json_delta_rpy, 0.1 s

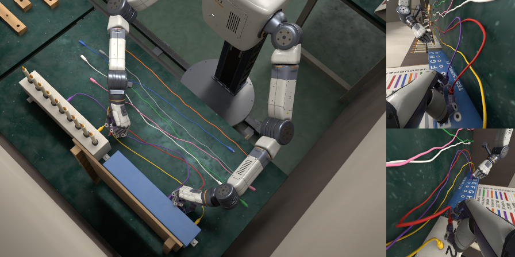R 697 -56 57, 74 -8 -66, 0 99 -12, 1, tips 18 35 106, 19 58 108, 7 45 63, -10 43 56, -22 42 51. L 728 331 48, 74 -4 -67, 5 100 0, 1, tips 19 -35 106, 20 -58 108, 7 -45 62, -10 -43 55, -22 -42 51. Base. Camera 933 434 1490, -31 -18 -93, -68 73 9

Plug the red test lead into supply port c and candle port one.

{"right": {"position": {"x": 0.3, "y": -0.1, "z": -0.4}, "grip": 0.00}, "left": {"grip": 0.00}}
